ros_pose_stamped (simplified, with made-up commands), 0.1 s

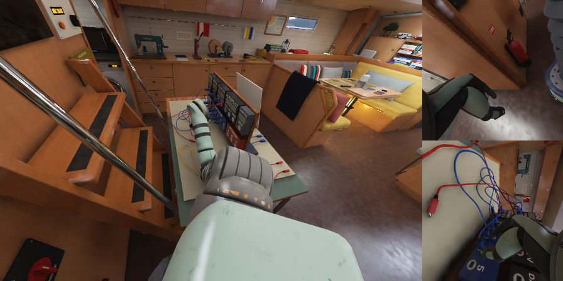R 241 -753 956, -53 -40 -74, 60 -80 1, 13, tips 13 21 105, 13 57 106, 5 37 61. L 130 338 538, 0 0 -100, -99 17 0, 13, tips 13 -21 105, 13 -57 105, 5 -37 62. Base. Head -72 40. Camera 61 -82 1415, 17 -73 -66, -95 -30 8
right_pose: {position: {x: 0.2406, y: -0.7528, z: 0.9560}, orientation: {x: 0.887, y: 0.292, z: -0.338, w: 0.116}}
right_gripper: {position: 0.0133}
right_thumb: {thumb_x: 0.0132, thumb_y: 0.0214, thumb_z: 0.1048}
right_index: {index_x: 0.0132, index_y: 0.0572, index_z: 0.1055}
right_middle: {middle_x: 0.0055, middle_y: 0.0373, middle_z: 0.0613}
left_pose: {position: {x: 0.1301, y: 0.3383, z: 0.5380}, orientation: {x: 0.643, y: -0.765, z: 0.001, w: 0.000}}
left_gripper: {position: 0.0128}
left_thumb: {thumb_x: 0.0130, thumb_y: -0.0215, thumb_z: 0.1049}
left_index: {index_x: 0.0127, index_y: -0.0571, index_z: 0.1054}
left_middle: {middle_x: 0.0048, middle_y: -0.0367, middle_z: 0.0623}
base: {forward: 0.0000, left: 0.0000, turn_left: 0.000}
head: {pan: -1.264, tilt: 0.703}

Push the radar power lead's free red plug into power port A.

right_pose: {position: {x: 0.2628, y: -0.7263, z: 0.9813}, orientation: {x: 0.888, y: 0.290, z: -0.338, w: 0.110}}
right_gripper: {position: 0.0130}
right_thumb: {thumb_x: 0.0130, thumb_y: 0.0215, thumb_z: 0.1047}
right_index: {index_x: 0.0131, index_y: 0.0570, index_z: 0.1054}
right_middle: {middle_x: 0.0055, middle_y: 0.0364, middle_z: 0.0620}
left_pose: {position: {x: 0.1303, y: 0.3382, z: 0.5379}, orientation: {x: 0.643, y: -0.766, z: 0.001, w: 0.000}}
left_thumb: {thumb_x: 0.0126, thumb_y: -0.0213, thumb_z: 0.1049}
left_index: {index_x: 0.0126, index_y: -0.0568, index_z: 0.1054}
left_middle: {middle_x: 0.0047, middle_y: -0.0368, middle_z: 0.0625}
base: {forward: 0.0000, left: -0.0001, turn_left: 0.000}
